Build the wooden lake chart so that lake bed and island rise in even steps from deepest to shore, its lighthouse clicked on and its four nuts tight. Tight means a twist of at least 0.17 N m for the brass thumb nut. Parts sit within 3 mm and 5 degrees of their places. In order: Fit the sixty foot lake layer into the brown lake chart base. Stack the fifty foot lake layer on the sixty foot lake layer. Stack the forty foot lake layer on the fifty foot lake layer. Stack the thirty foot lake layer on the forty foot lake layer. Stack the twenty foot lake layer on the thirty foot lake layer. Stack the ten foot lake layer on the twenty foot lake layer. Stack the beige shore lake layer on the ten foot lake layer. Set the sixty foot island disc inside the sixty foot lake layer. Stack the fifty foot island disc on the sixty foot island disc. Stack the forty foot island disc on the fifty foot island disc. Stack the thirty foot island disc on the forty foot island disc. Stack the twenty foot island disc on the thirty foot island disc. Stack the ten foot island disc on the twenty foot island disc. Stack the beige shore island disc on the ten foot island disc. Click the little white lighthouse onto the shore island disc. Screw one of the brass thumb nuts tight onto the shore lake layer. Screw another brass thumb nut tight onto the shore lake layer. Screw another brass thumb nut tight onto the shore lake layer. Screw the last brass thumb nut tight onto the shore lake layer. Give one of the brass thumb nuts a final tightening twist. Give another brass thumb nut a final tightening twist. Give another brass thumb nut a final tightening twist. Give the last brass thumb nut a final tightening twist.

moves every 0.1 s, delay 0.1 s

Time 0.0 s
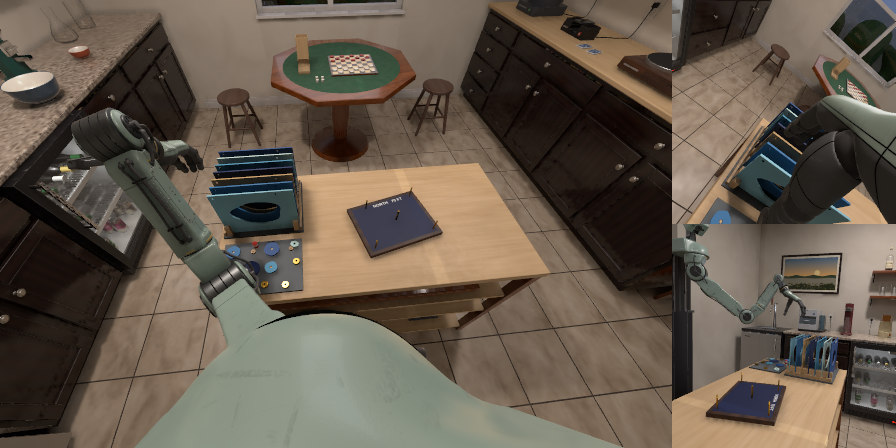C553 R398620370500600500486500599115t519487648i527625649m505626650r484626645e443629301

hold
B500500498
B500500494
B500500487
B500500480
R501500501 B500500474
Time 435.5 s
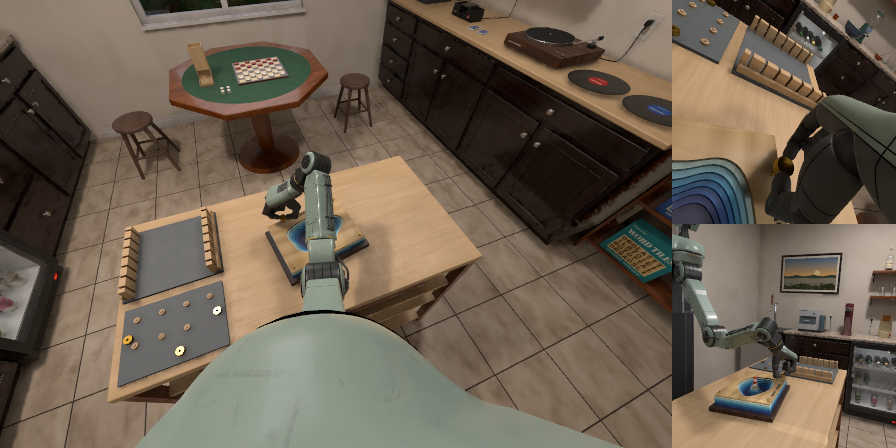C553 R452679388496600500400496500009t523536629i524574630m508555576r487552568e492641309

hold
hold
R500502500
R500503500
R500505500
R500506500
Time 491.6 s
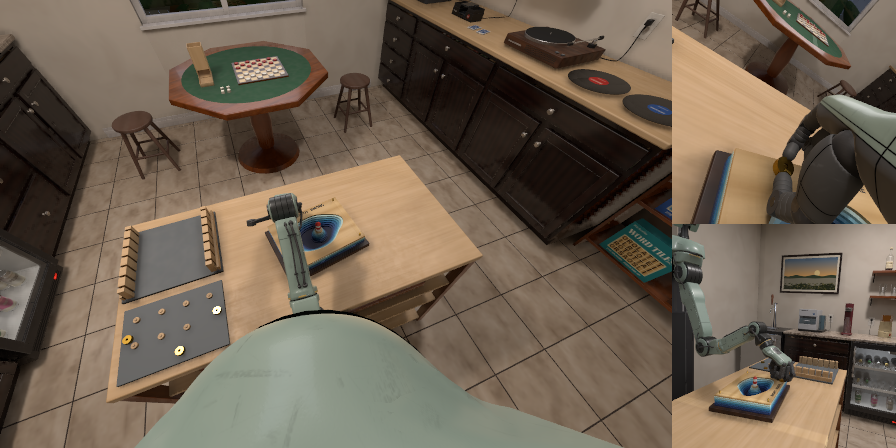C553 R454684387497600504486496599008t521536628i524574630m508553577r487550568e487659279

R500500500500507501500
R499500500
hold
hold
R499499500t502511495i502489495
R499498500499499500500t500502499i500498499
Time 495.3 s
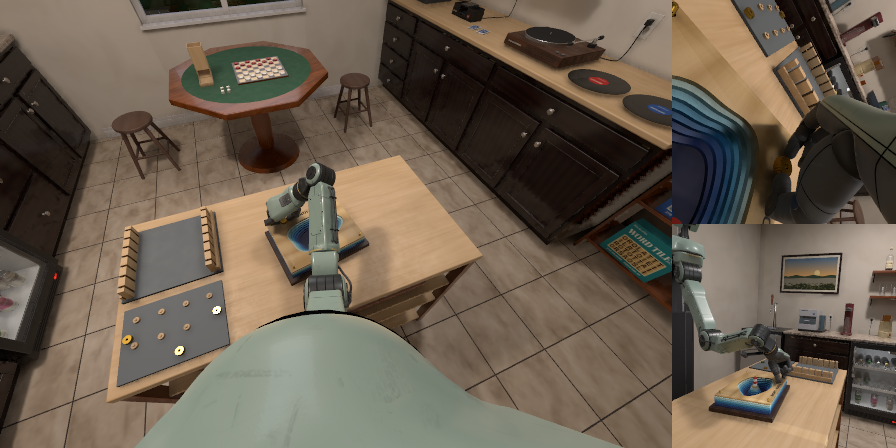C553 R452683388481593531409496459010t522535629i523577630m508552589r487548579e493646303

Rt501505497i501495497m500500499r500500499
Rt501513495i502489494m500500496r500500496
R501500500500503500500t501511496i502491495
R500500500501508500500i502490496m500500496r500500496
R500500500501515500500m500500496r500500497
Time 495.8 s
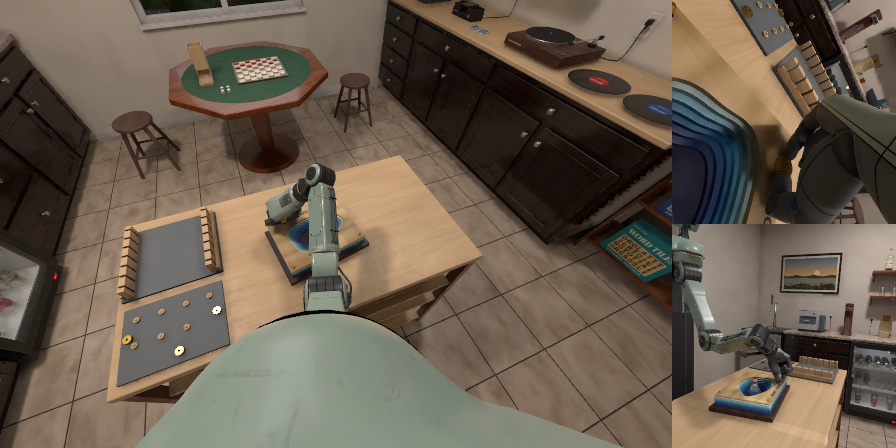C553 R452683388482593532408496461008t522536628i524574629m508553586r487549576e493647302

R501500500500521500500t502512496i502488495m500500496r500500497
R501500500498524500500t502513495i502487494m500500496r500501497
R500500500497524500500t502514494i502485493m500500496r500501497
R500500500496524500500t503516493i503484492m500500496r500501497
R500500501496523500500t503517492i503483491r500501497
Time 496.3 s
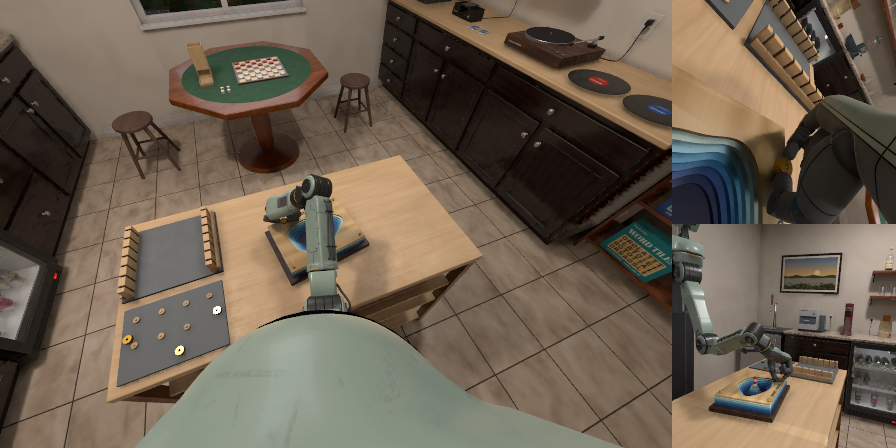C553 R452683388496594534400496498007t521537628i524574630m508553580r487549571e493653292

R501501501496518501500m500501498
R501501500497512501500m500501498r500501498
R501501500499506500500
R500501500500502500500
hold
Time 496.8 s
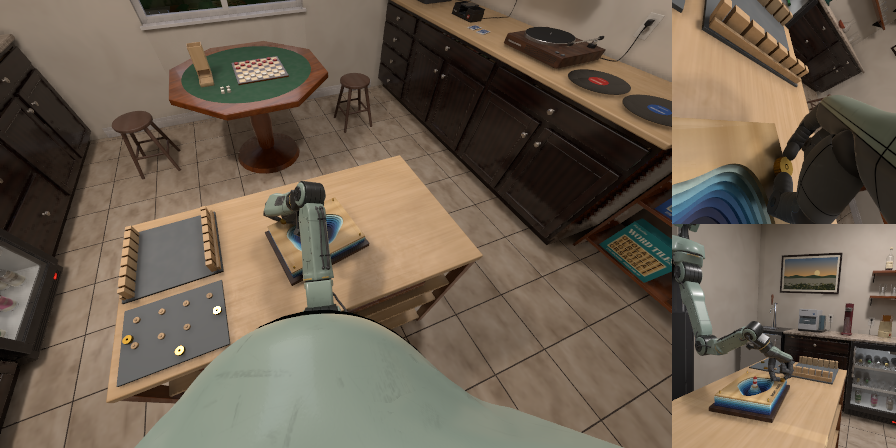C553 R453683388504596528404496527008t521537628i524574630m508554576r487551568e491655288

hold
R501500500500499500500t502509496i502491496
R501499500t500499500i500499500
R501498500500499500500i500501500
hold
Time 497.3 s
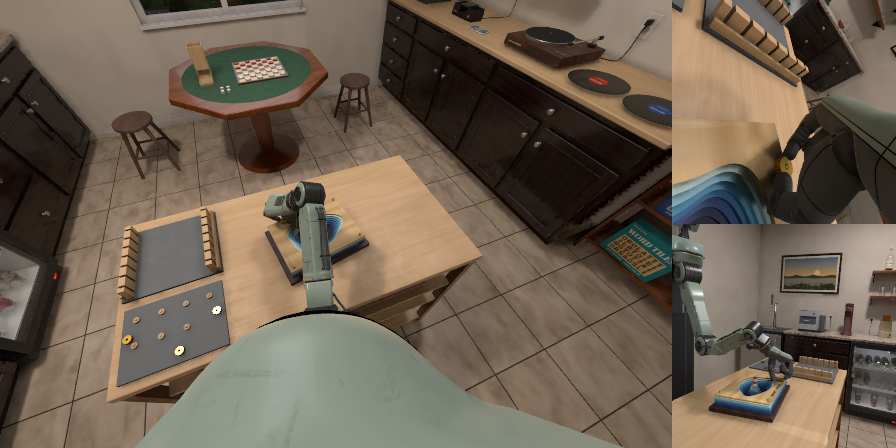C553 R453683388504596528404496527008t521537628i524574630m508554576r487551568e492655287

R500498500500499500500t500499500
R500499500t500498500i500500499
R500499500501495500500t500495500i500504499
R500499500503489499500t500497500
R500499500505479499500i499504500m500500502r500500501
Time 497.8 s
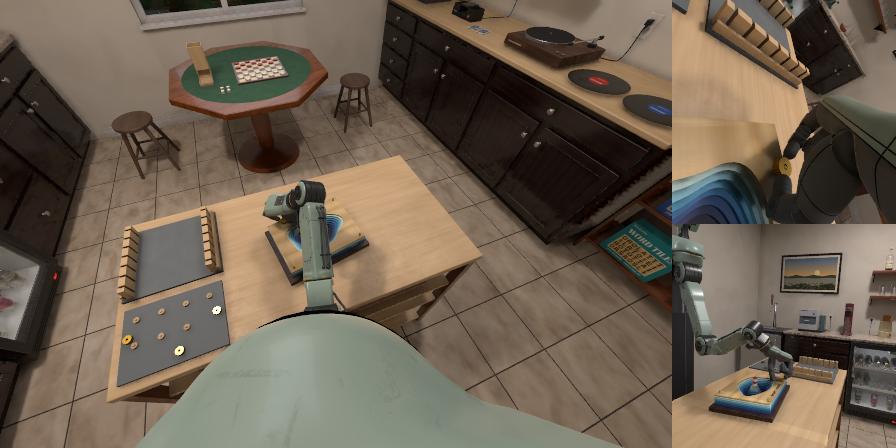C553 R453682388502595530402496521014t521532628i524578630m508554576r487551568e492655289

R500500499506471500500m500499507r500498506
R500501500504467501500t501500500r500499506
R500503500502468501500m500500507r500499507
R500502500500475500500m500500507r500499506
R500501500499484500500m500500506r500499505
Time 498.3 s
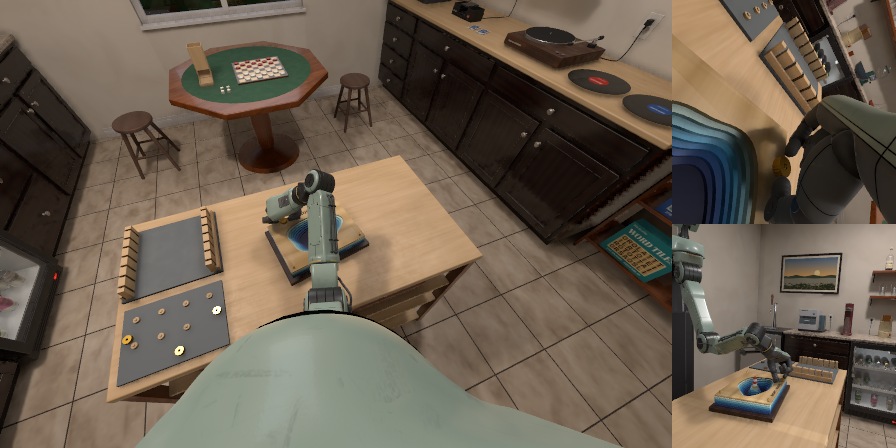C553 R452683388486593535404496471016t522531628i523581630m508553583r487549574e493649298

R500500500499493500500
Rr500500502
Rm500500501
hold
Rt500501500i500499500
Rt500505501i500496501
R500500500500501500500
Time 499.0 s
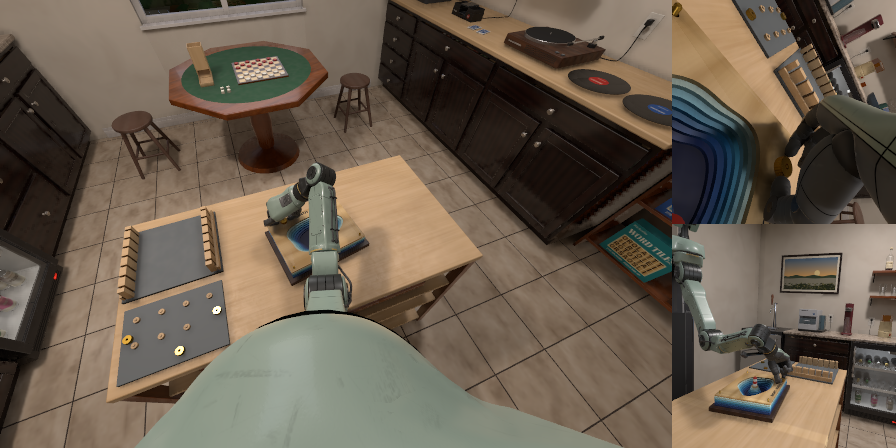C553 R452683388481593531409496458016t522532628i523581630m508553589r487548580e493646303

Rt500504500i500496500
R500501499500501500500t501500500i501495500
Rt501497500i501495500
Rt501504497i501494497m500500499r500500499
R500501500t502512495i502489494m500500496r500500496
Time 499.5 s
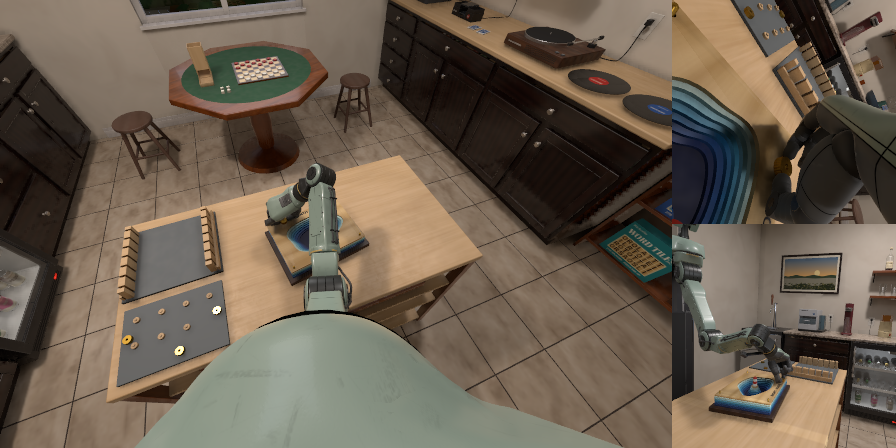C553 R452683388481593532409496459010t522535629i524575631m508553589r487548580e493646303

Rt502519492i503485491
R501500500500503500500t502517493m500500496r500500496
R500500499500508500500t502518492i503483492m500500496r500500497
R500500500500515500500m500500496r500500497
R501500500500521500500m500500496r500500497
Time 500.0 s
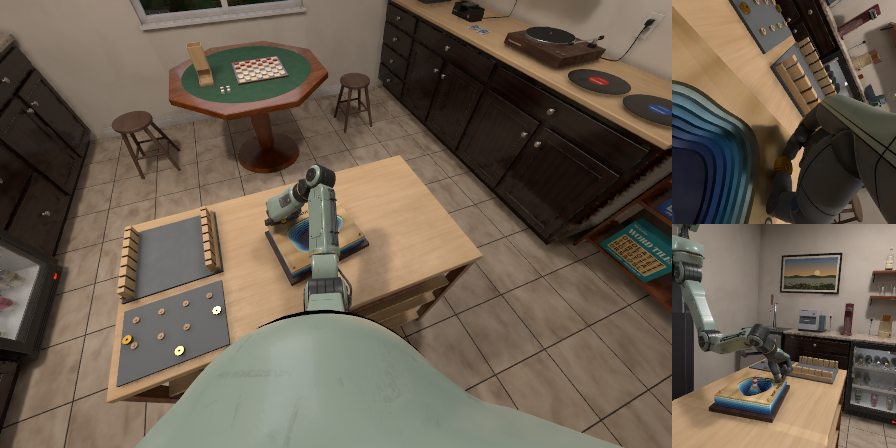C553 R452683388483593532407496465007t521537628i524574630m508553584r487549575e493648301

R500500500499524500500m500500496r500501497
R500500500498525500500
R501500501496524500500t503518491m500500497r500501497
R501500501495523500500
R501500501496518500500m500501498r500501497
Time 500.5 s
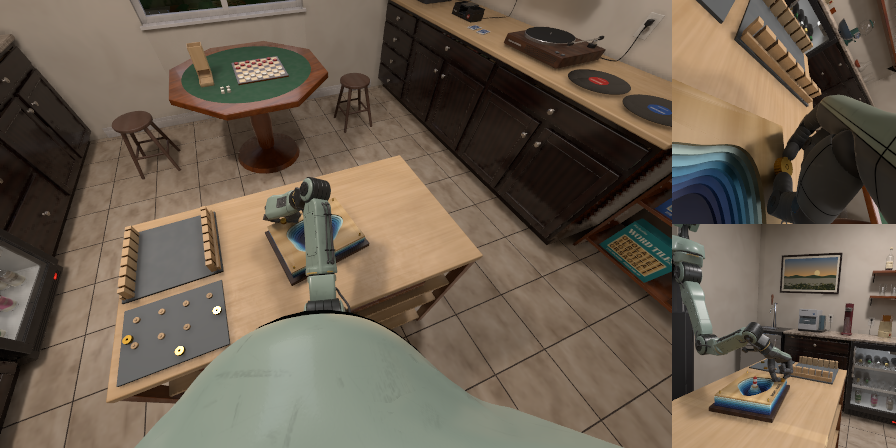C553 R453683388498595533400495507007t521537629i524574630m508553578r487550570e492654290

R501500500497513500500
hold
R501501500500502500500t504518491m500501499r500501499
hold
hold
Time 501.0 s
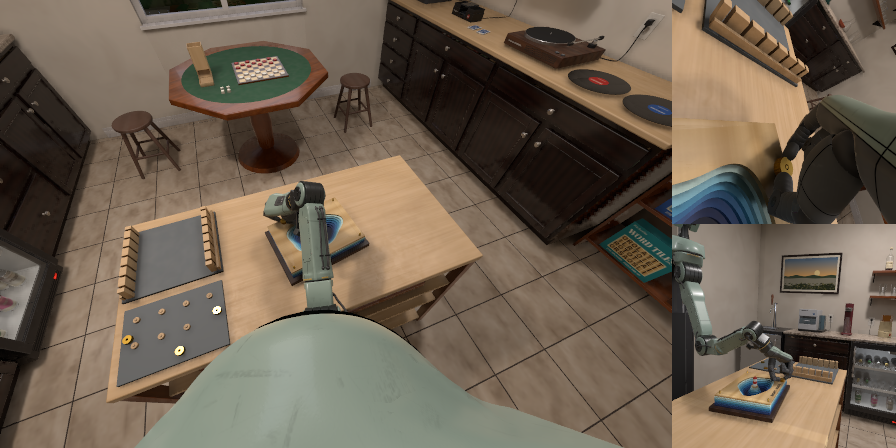C553 R453683388504596528404496527008t521537629i524574630m508554576r487551567e491655287

R501500500500499500500t502509496i502491496
R501499500t499500500i500499500r500499500
R501498500500499500500t500499500i500501500
Rt500499500m500499501
Rt500499500
